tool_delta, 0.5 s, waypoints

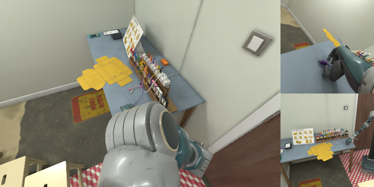R -102 783 470, -16 92 36, -67 -37 64, 8, tips 17 30 106, 18 63 108, 6 43 71, -10 41 61, -22 39 56. Base. Head -85 50. Camera 1590, 0 77 64, 100 0 0

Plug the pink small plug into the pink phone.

R489508436500500500499t500501500i500500500m500500503r500500503l501500503 B500500500 E500500
